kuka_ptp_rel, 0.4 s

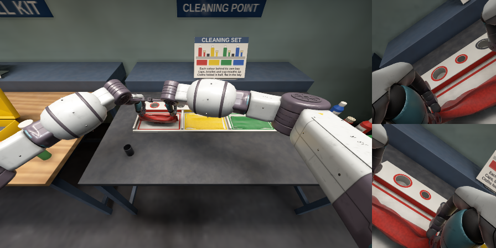R joints 99 20 -89 91 39 -76 77, 805 81 103, 1 0 -100, 100 0 1, 0, tips 21 55 150, 31 66 153, 6 67 153. L joints 77 50 -57 100 42 -68 45, 807 265 103, 1 0 -100, -100 1 -1, 0, tips 23 -51 151, 29 -70 153, 6 -71 153. Torso joints 472. Base. Head 0 46. Camera 201 0 634, 70 0 -72, 0 -100 0

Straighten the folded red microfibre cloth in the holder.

R: PTP_REL {A1 3.35, A2 1.35, A3 1.23, A4 3.01, A5 3.75, A6 -2.86, A7 -0.62}
L: PTP_REL {A1 2.90, A2 0.66, A3 1.20, A4 2.69, A5 2.73, A6 -4.55, A7 0.04}
